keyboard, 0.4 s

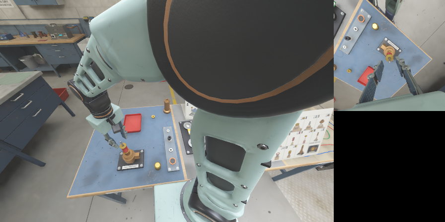R -215 453 260, 0 100 0, -49 0 -87, 43. Base. Camera 1576, 0 72 70, 100 0 0

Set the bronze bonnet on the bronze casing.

> d24 r25 w49 e6 z32
